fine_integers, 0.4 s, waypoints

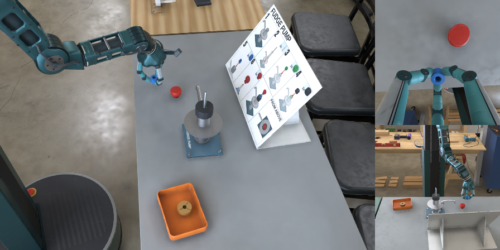R 518 101 849, 4 0 -100, -77 -64 -4, 20, tips 0 -18 151, 16 9 152, -16 9 152. Base. Camera 231 -889 1817, 25 59 -77, 93 -37 2
51818,10091,84945,-28237,13227,-589,2003,0,-1760,15110,1625,938,15177,-1609,929,15163,0,0,0

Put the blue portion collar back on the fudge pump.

52984,4729,90041,-25403,13407,-5074,2036,0,937,13393,-1959,-1153,12202,1976,-1162,12188,4,0,0
